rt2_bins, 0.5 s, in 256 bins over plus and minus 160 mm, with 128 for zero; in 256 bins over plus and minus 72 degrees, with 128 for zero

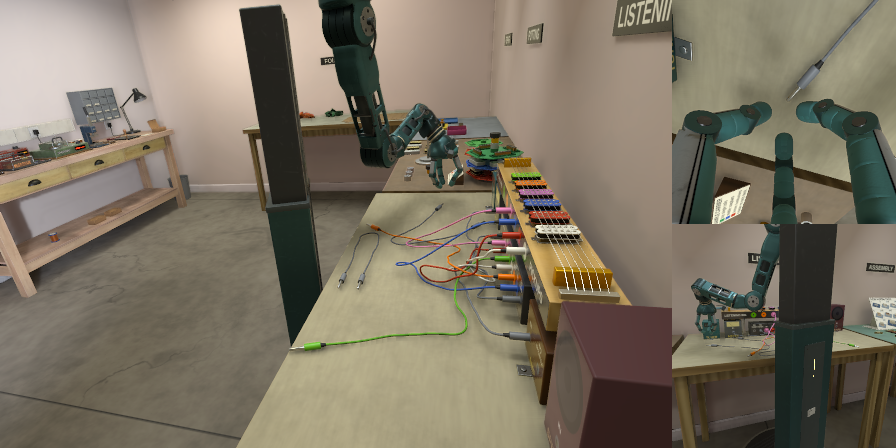R 391 236 91, 7 1 -100, -85 52 -6, 28, tips 0 -22 152, 19 11 153, -19 11 153. Base. Camera -31 -1035 505, 3 92 -38, 99 -7 -10

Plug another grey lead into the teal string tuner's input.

0 102 112 92 128 128 130 207 128 128 128 128 128 128 128 128 128 128 128 128
